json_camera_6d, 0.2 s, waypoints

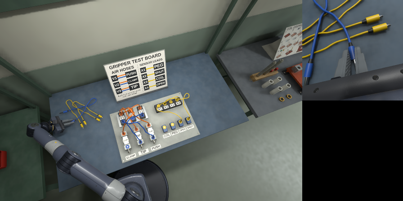R -573 153 1075, 55 -10 83, 59 75 -30, 12. Base. Camera 1086, 3 -39 -92
{"arm": {"position": [-0.573, 0.153, 1.075], "rotation": [0.589, -0.659, -0.468, 0.594, 0.746, -0.302], "gripper": 0.012}, "base": [0.000, 0.000, 0.000]}

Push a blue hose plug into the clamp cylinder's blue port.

{"arm": {"position": [-0.573, 0.153, 1.075], "rotation": [0.589, -0.659, -0.467, 0.594, 0.745, -0.302], "gripper": 0.025}, "base": [0.000, 0.000, 0.000]}
